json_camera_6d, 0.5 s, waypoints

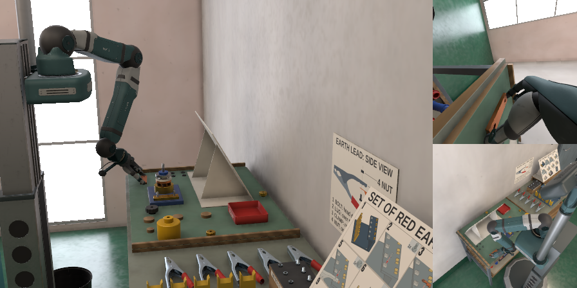R -299 138 2114, 67 69 27, -12 -26 96, 57, tips 14 -3 124, 15 95 126, 6 44 68. Base. Camera 685, -1 -97 -25
{"arm": {"position": [-0.299, 0.138, 2.114], "rotation": [-0.735, 0.671, 0.095, -0.115, -0.262, 0.958], "gripper": 0.057, "thumb": [0.014, -0.003, 0.124], "index": [0.015, 0.095, 0.126], "middle": [0.006, 0.044, 0.068]}, "base": [0.000, 0.000, 0.000]}

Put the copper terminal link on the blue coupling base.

{"arm": {"position": [-0.305, 0.140, 2.108], "rotation": [-0.824, 0.551, 0.132, -0.022, -0.264, 0.964], "gripper": 0.042, "thumb": [0.015, 0.011, 0.126], "index": [0.016, 0.082, 0.127], "middle": [0.006, 0.045, 0.063]}, "base": [0.000, 0.000, 0.000]}
